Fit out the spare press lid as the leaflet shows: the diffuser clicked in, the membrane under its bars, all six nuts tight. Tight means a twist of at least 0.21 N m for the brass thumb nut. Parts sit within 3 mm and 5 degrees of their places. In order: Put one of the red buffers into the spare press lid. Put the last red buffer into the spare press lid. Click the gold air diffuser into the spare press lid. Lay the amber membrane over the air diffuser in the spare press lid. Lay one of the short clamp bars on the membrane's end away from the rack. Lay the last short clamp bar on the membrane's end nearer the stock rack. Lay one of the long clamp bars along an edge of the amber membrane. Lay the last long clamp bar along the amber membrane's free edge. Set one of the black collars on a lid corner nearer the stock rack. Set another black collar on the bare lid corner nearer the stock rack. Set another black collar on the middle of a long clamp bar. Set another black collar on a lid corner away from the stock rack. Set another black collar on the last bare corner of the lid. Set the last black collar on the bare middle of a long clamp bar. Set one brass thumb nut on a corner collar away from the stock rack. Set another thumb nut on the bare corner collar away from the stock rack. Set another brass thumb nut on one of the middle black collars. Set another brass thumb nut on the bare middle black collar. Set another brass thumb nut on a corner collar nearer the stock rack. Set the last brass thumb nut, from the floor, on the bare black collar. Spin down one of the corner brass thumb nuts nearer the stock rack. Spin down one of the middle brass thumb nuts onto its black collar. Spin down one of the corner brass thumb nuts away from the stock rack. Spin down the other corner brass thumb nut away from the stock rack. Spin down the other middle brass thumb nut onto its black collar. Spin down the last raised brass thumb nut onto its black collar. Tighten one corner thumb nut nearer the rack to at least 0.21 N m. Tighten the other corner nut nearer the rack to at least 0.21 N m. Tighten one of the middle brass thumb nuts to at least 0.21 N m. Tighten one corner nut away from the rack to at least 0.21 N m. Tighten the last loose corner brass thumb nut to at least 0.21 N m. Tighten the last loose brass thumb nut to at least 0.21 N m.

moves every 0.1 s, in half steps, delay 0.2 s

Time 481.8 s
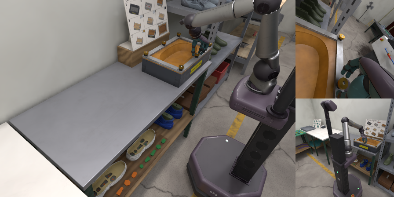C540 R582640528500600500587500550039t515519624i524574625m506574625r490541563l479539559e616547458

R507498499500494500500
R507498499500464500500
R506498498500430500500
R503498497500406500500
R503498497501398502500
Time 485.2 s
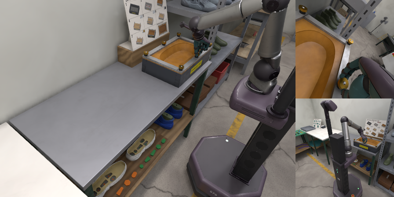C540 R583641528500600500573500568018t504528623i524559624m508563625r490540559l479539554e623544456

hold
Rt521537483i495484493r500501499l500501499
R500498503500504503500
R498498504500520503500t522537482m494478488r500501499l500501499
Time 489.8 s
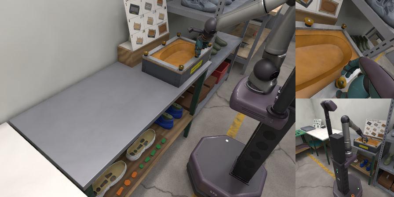C540 R583640527500600500509500600040t515519624i523574625m506574626r490540566l478539560e646538462

hold
hold
R500500500
R499500498
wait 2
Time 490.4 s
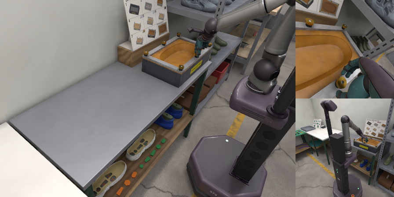C540 R583640527500600500509500600040t515519624i523574625m506574626r490540566l478539560e647538462

hold
R503502503
R501506504t500503500i500495500m500495500
R501506504500504500500
R501502502500506500500t500504500i500495500m500494500
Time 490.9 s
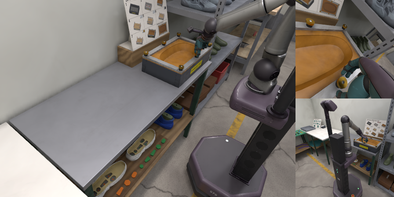C540 R583640527500600500509500600039t515519624i523574625m506574626r490540566l478539560e646538462

R503500500500508500500t500504500i500495500m500494500
R503498500500508500500t500504500i500495500m500494500
R503498500500506500500t500504500i500494500m500494500
R501498502500506500500t500499500i500494500m500494500
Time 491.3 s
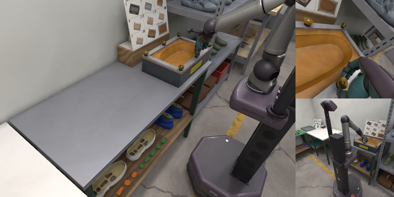C540 R583641528500600500512500599027t515524624i523566626m506566626r490540566l478539560e644538461

R501500502500508500500t501506499i500496499m500496498
R502500499500510500500t502523493i499490496m500490495r500500498l500500498
R502500499498524501500t504537485i497484493m499485491r500500497l501500497
R502498499498540501500t506540483i497482493m499482491r500500497
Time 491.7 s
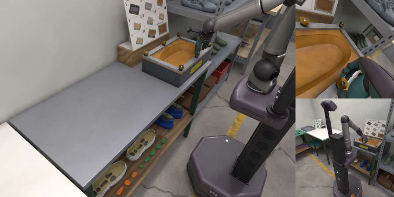C540 R583641528500600500517500599023t515524624i524562626m506562626r490540566l478539560e643539461

R501498502500552500500t507539483i497480492m499481490r500500497l501501497
R501498502500556500500r500500497
R501498502500556500500t511538483i496482493r500500497l500500498
R503498500499556498500t514539483m499480490r500501497l500500498
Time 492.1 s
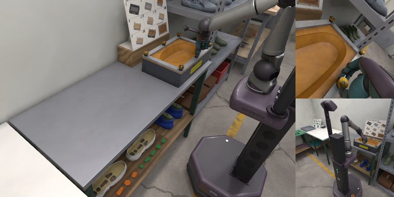C540 R583641528500600500539500592019t509528624i525560625m506563625r490540562l479540556e637540459

R503498500499558498500
R503498500500554500500t518539483m498479490r500501497l500501498
R503498500500538500500
Rt516539482m499477489r500501498l500501498
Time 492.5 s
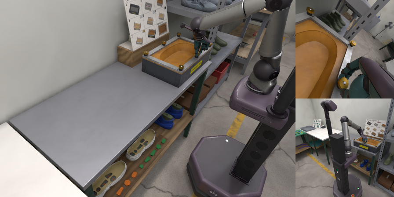C540 R583641528500600500568500573019t506528623i524559625m508564625r490541559l479540553e625543457

R506498498498508501500
Rt509537482r500501499l500501499
hold
R503498500500504500500m495476488r499501499
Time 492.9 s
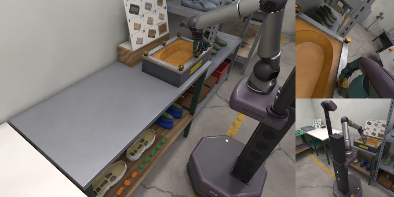C540 R583641528500600500576500565019t516528624i525560625m509564626r490542556l478541551e621545457

R503498500500520500500
R504498499500536500500
R504498499500534500500
hold
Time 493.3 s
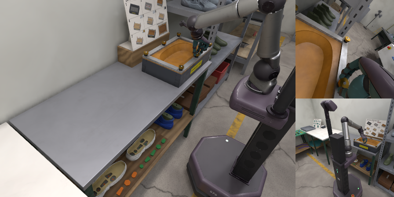C540 R582641528500600500580500560019t514528624i524559625m507565626r489543556l478542551e620545457

Rt512538482m498475487
hold
hold
Rt506520494i498491497m504489495
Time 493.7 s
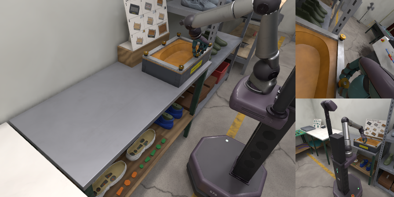C540 R582641528500600500586500551017t513529624i524559625m502563626r489543556l478542551e616547457

R504496499t499499500i499499500m504501501
Rt499497500i499501500m503505501
R503496500t499496500i499503500m501506501
R503496500t500492500i500510500m501512500r500499502l500499501
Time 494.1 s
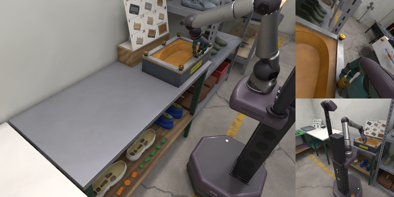C540 R583640528500600500586500550021t513527624i525561626m503564626r489543556l478542551e616547457

R503496500t501492500i500513499m502510499r500498506l501498505
R503496500t502496500i499511499m502505499r500499504l501499503
Ri499504500m502500499l501499505
Ri499499501r501498503l501499504
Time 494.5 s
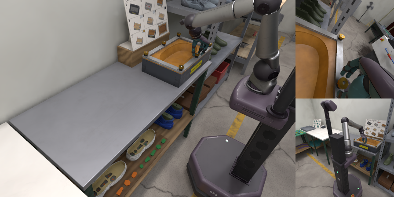C540 R583640528500600500587500550040t513519624i525573625m505575626r490541560l478540554e616547457

Rt501501500m501499500r501498504
Ri500499500l500500502
R503496500i500499500r500501503
R500478497500494500500t500505500i500497500m500498500r499501501
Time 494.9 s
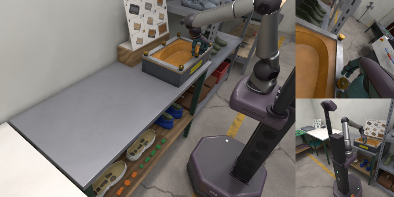C540 R583640528500600500587500550040t515519624i523574626m506575625r491539563l479539558e616547457

R498460494500488500500t500500501i500499500m500499500r500501502
R494460487500476500500t500505499i500497499m500497499r500501500
R489474481500464500500t500499500i500501500m500499500r500500501
R485486476500456500500
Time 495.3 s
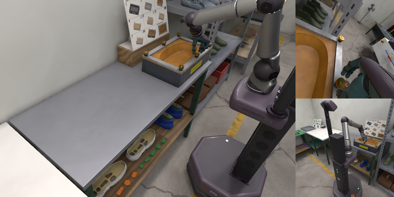C540 R582636527500600500584500554036t515521625i523572626m506573625r490540566l478540559e619546457

R484488475500454500500m500501500
R485488476500456500500m500501500
R486488475500456500500
R484488475500454500500
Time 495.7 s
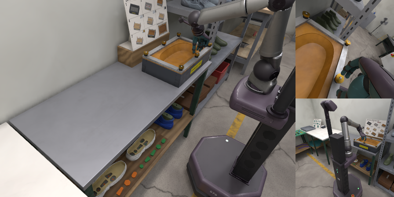C540 R579633523500600500568500574036t515521624i523573626m506572625r490540566l478540559e627543456

R484490475498454501500
R484490475498454501500
R485492476501456502500
R484492475501456502500
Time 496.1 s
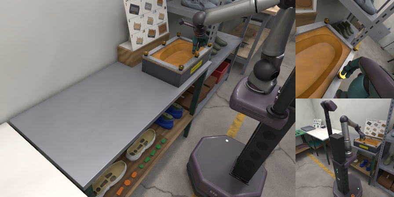C540 R576631518500600499545500589037t515521624i523573626m506573625r490540566l478540559e636540457

R484494475500454500500
R485496473500454500500
R484496475500454500500
R484498475500456500500
